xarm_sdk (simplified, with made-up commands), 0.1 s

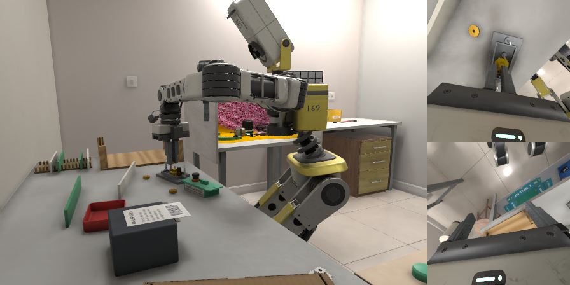R 309 -171 915, 0 0 -100, 0 100 0, 110. L 418 183 807, 0 -1 -100, -77 -63 0, 10. Base. Camera 284 1124 1022, 0 -99 -17, -100 1 -2
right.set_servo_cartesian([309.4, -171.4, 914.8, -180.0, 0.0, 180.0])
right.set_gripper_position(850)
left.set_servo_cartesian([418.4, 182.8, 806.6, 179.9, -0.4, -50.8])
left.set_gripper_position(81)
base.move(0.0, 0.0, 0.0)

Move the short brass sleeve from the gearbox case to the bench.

right.set_servo_cartesian([309.5, -171.3, 915.1, -180.0, 0.0, 180.0])
left.set_servo_cartesian([447.5, 198.7, 817.6, 179.9, -0.4, -50.8])
left.set_gripper_position(55)
base.move(0.1, 0.0, 0.0)
